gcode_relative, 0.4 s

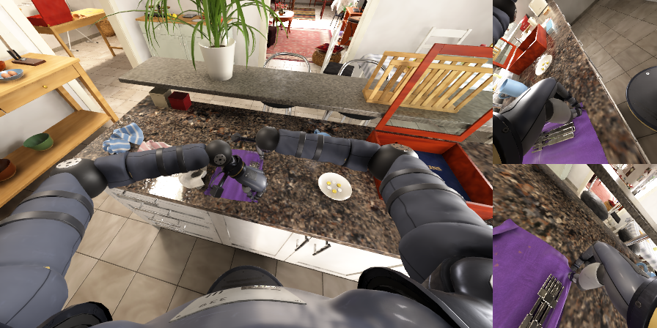R 579 -118 18, 0 0 -100, 96 -26 0, 0, tips 15 39 123, 17 54 124, 7 45 63, -11 43 56, -22 42 51. L 388 -61 21, 0 -1 -100, 26 97 -1, 0, tips 14 -38 125, 17 -51 126, 6 -45 63, -10 -43 56, -22 -42 51. Base. Head -6 52. Camera 125 -7 546, 62 -6 -78, -10 -100 0

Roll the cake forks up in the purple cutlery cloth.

T1 G91 G1 X2.3 Y0.9 Z10.3
T2 G91 G1 X0.3 Y5.3 Z10.1
